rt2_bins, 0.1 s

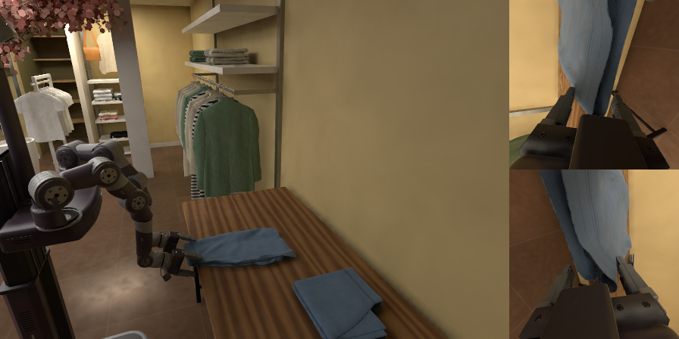R 492 -86 -4, 91 -3 -42, 42 -2 91, 80. L 491 73 -6, 91 -2 -42, -42 1 -91, 70. Base. Camera 370 -1205 877, 32 88 -36, 94 -34 -1

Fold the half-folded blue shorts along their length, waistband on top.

0 129 128 125 128 128 128 49 129 127 125 128 128 128 66 128 128 128
